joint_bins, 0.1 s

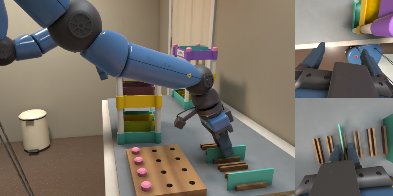R joints -7 33 39 -8 -48 20, 687 -166 53, 41 -6 -91, -15 -99 -1, 22. L joints 19 -3 118 12 -102 -38, 447 297 197, 27 -11 -96, -39 -92 0, 94. Torso joints 831. Base. Camera 272 -682 394, 32 90 -29, 94 -33 0

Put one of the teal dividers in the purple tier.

128 128 127 127 129 129 0 128 128 128 128 128 128 255 128 128 128 128
